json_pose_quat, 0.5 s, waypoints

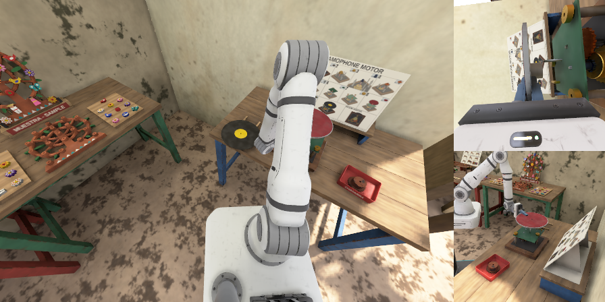R 518 -231 204, 48 -88 0, 1 1 -100, 8. Base. Camera -4 146 741, 58 -2 -81, -4 -100 0
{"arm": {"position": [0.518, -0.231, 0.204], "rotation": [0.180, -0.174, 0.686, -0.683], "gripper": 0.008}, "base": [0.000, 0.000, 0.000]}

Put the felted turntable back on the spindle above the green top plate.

{"arm": {"position": [0.512, -0.255, 0.205], "rotation": [0.169, -0.161, 0.683, -0.693], "gripper": 0.000}}
